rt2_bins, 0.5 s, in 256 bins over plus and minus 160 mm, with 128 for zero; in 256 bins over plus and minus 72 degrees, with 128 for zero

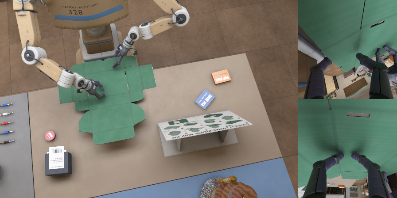R 427 -19 18, 0 43 -90, -100 -1 -1, 19, tips 0 -17 145, 0 18 145. L 251 77 18, 28 -61 -74, 91 -6 40, 46, tips 0 31 146, 0 -32 146. Base. Camera 1040 119 1545, -32 7 -94, 20 98 1

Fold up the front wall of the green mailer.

0 129 129 127 128 128 128 255 128 126 129 128 130 129 139 130 152 136 141 140 186 128 128 128 128 128 129 128 128 128
